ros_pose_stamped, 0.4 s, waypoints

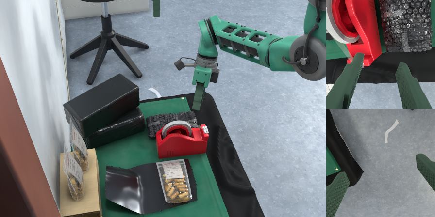R 253 -280 266, 0 0 -100, 0 -100 0, 104. L 147 115 132, 17 29 -94, -32 -89 -33, 48. Base. Camera 320 990 1005, -5 -70 -71, -100 8 -1
right_pose: {position: {x: 0.2527, y: -0.2796, z: 0.2659}, orientation: {x: -1.000, y: 0.000, z: 0.000, w: 0.001}}
right_gripper: {position: 0.1040}
left_pose: {position: {x: 0.1470, y: 0.1153, z: 0.1323}, orientation: {x: -0.970, y: 0.176, z: -0.057, w: 0.160}}
left_gripper: {position: 0.0480}
base: {forward: 0.0000, left: 0.0000, turn_left: 0.000}

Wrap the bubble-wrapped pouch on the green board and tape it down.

right_pose: {position: {x: 0.2528, y: -0.2795, z: 0.2661}, orientation: {x: -1.000, y: 0.000, z: 0.000, w: 0.000}}
left_pose: {position: {x: 0.1341, y: 0.1750, z: 0.1542}, orientation: {x: -1.000, y: -0.012, z: -0.005, w: 0.016}}
base: {forward: -0.0001, left: -0.0002, turn_left: 0.000}
